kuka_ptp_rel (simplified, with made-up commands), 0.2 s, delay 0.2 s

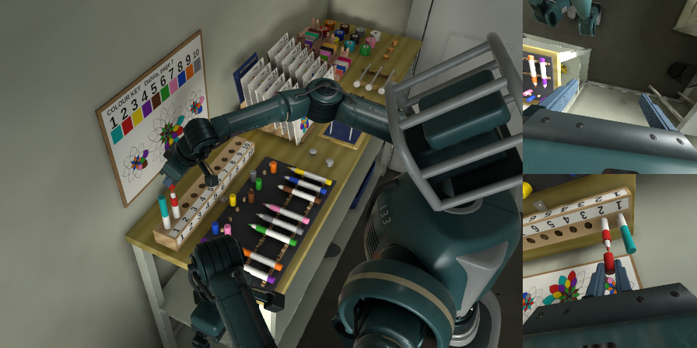R joints 99 1 -98 57 -104 72 -120, 646 27 184, 50 1 -86, 0 100 1, 17. L joints 8 110 13 127 119 -94 39, 295 343 259, 0 0 -100, 0 100 0, 110. Torso joints 353. Base. Camera 61 661 1022, 33 -63 -70, -88 -47 0

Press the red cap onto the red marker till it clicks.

R: PTP_REL {A1 -1.13, A2 -0.13, A3 -0.67, A4 -0.08, A5 -0.74, A6 -1.08, A7 0.53}
R: GRIP(0.0)
L: PTP_REL {A1 0.06, A2 -0.03, A3 -0.02, A4 0.02, A5 -0.01, A6 -0.03, A7 0.02}
